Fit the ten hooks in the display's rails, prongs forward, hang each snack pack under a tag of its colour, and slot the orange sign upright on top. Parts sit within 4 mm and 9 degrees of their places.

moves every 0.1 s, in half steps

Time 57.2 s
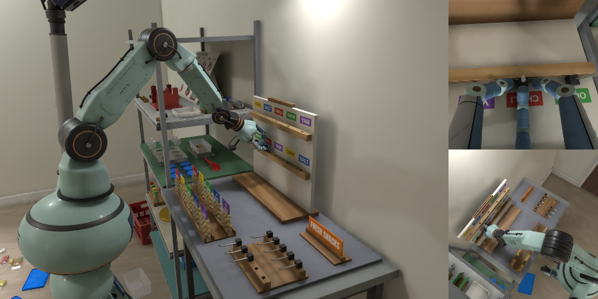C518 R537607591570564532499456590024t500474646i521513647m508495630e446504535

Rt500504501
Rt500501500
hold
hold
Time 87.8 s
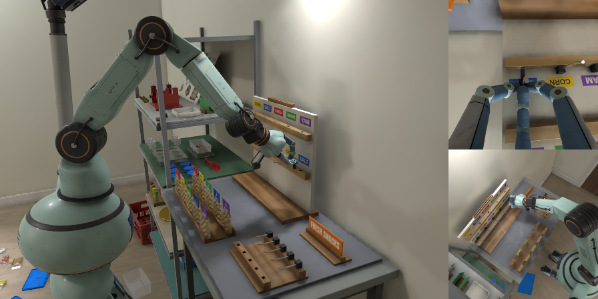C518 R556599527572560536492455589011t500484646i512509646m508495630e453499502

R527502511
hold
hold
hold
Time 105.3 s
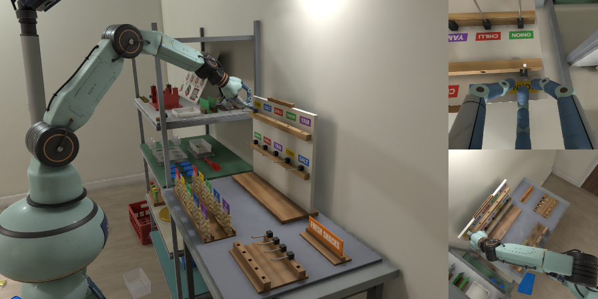C518 R523565607570564533497457590022t500475647i520511646m508495630e420500531

R474472452
R481488440
R488504423
R495516409
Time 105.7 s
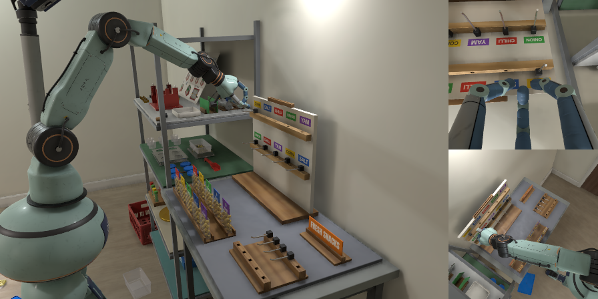C518 R519563593570564533497456590022t500475647i520511646m508495630e414492522

R499528403
R504536400
R507540401
R511544403498500501500
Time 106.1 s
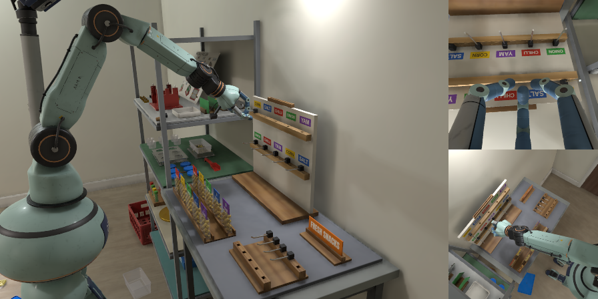C518 R520571571570564533497456590022t500475647i520511646m508495630e412488513

R512546404
R513548406499500503500
R513548406
R515550405498502501500
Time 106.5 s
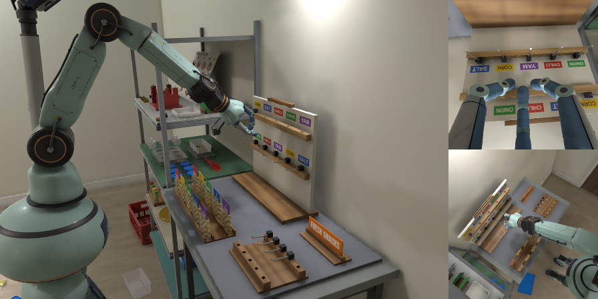C518 R523581551569565533498457590022t500475647i520511646m508495630e415488507

R516550407
R517548408
R516550407
R514550408
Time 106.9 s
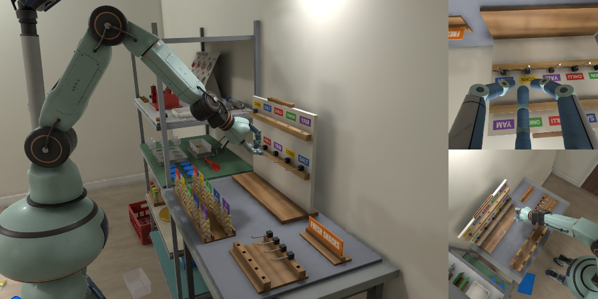C518 R526592531569565532498457590022t500475647i520511646m508495630e422490501

R517550408498502501500
R517550408
R517552408
R516552407
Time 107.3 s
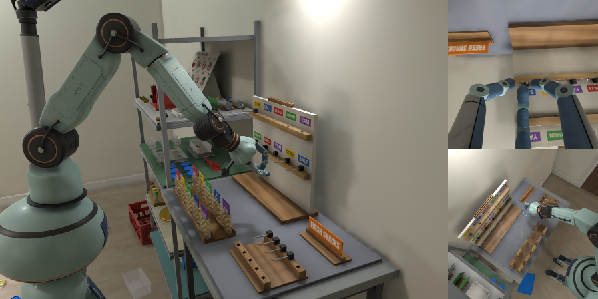C518 R530603511569566532499458591022t500475647i520511646m508495630e430496493

R516550407498500501500
R514550408
R514550408
R516550407
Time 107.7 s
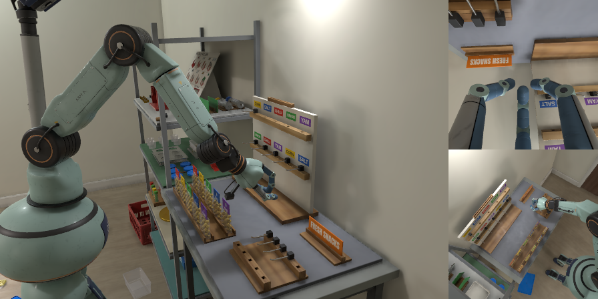C518 R533614490568566532499458591022t500475647i520511646m508495630e438503483

R516548407500502500500
R514548408
R511546407
R513544409
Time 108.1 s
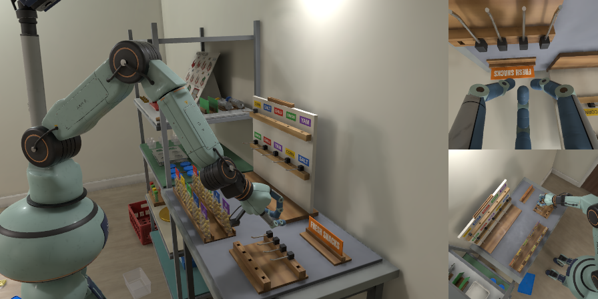C518 R536624470568566531499458591022t500475647i520511646m508495630e444513471

R510540416
R508534427
R505526441
R505520455
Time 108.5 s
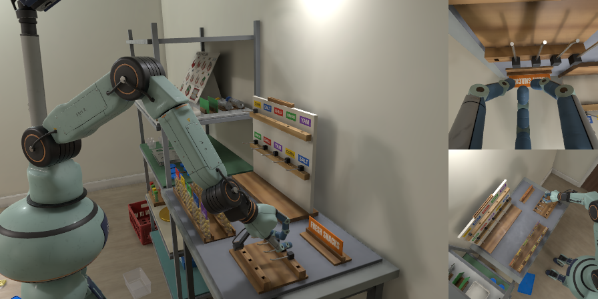C518 R538631455568566531499458591022t500475647i520511646m508495630e447522461

R503510476
hold
R500500500
hold
R501502502
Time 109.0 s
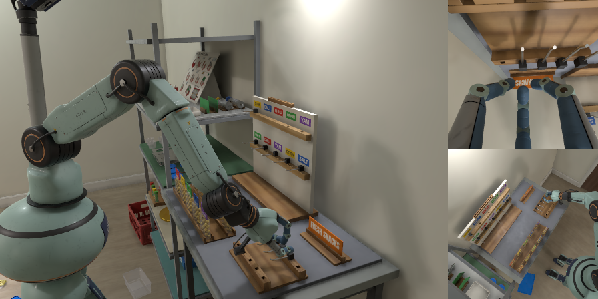C518 R538632453568566531500458591022t500475647i520511646m508495630e448523459

R504514502499500503500
R508526504499502503500
R508534504
R505534504
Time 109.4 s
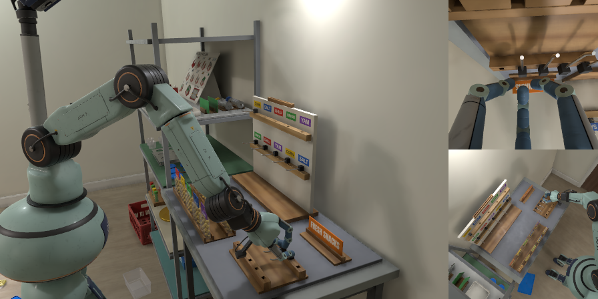C518 R539637454568567530501458591022t500475647i520511646m508495630e450527459

R504528502
R503520501
R501512502
hold
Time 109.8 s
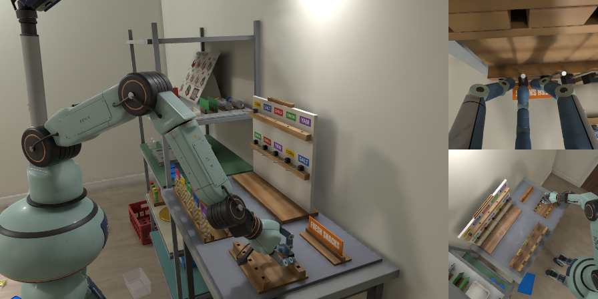C518 R540642454568567530501458591022t500475647i520511646m508495630e451531458

hold
Rt500500499
Rt500509499i494496500
Rt500509500
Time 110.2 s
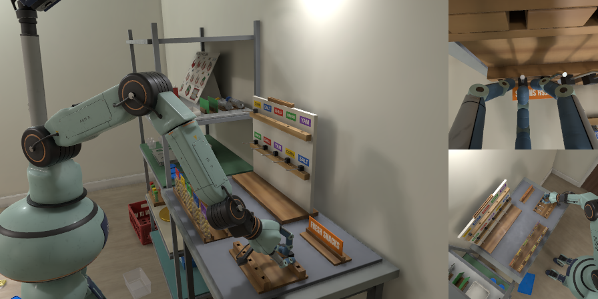C518 R540642454568567530501458591020t500477646i519511647m508495630e451531459

hold
hold
Rt500503499i496498499
R500500500t500504499i495497499
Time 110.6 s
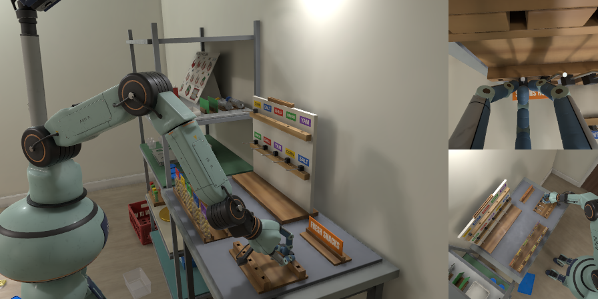C518 R540642454568567530501458591013t500483647i515509647m508495630e451531459

Rt500506498i494496499
Rt500506497i493495498
Rt500507497i493494497
Rt500507496i494493495
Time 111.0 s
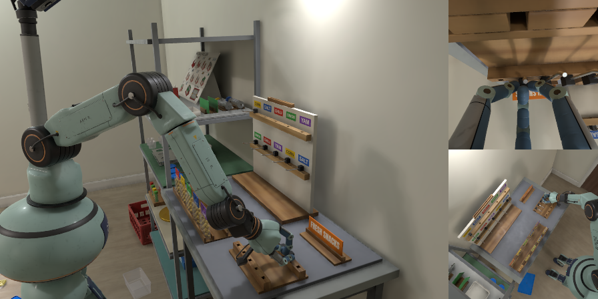C518 R540642454568567530501458591011t500485647i513509648m508495630e451531458

hold
hold
hold
R500476500
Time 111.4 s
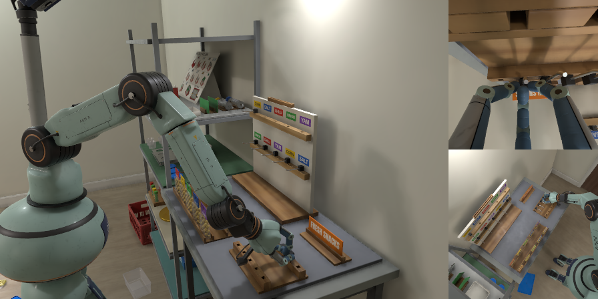C518 R540642454568567530501458591011t500485646i513509647m508495630e451531458

R501452502
R500434510
R500428524
R499424544
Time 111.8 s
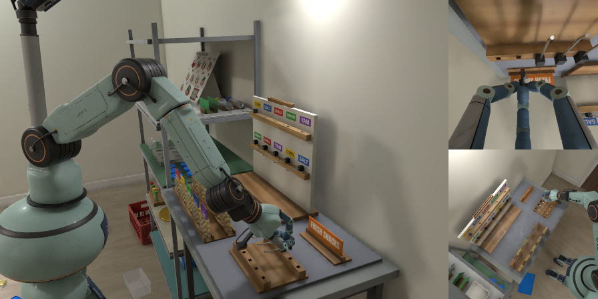C518 R540629457568567530501458591011t500485646i513509647m508495630e447521462

R498424564
R496428578500498500500
R494434587
R492438591
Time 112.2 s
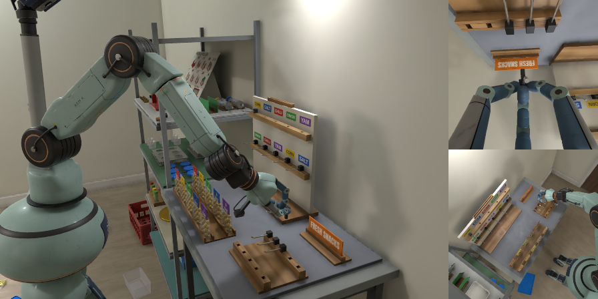C518 R539613473568567530500459591011t500485646i513509647m508495630e441508473

R491442593
R491446593502498499500
R490448594
R486448597501498497500
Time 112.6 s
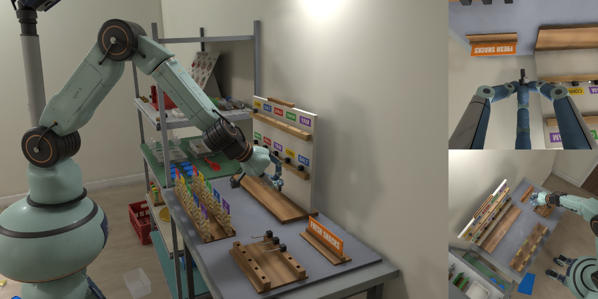C518 R537601493568566531500458591011t500485646i513509647m508495630e434499484

R485450598
R485452598501498497500
R485454598
R484456596501498497500
